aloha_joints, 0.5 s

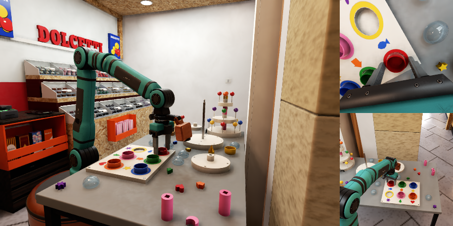R joints -6 3 112 0 65 6, 655 66 812, 0 0 -100, 0 100 0, 64. Camera 1222 -545 1101, -64 75 -15, 76 65 1
[-0.111, 0.059, 1.951, 0.001, 1.131, 0.111, 0.59]

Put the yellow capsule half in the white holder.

[-0.117, 0.058, 1.926, 0.001, 1.158, 0.117, 0.59]
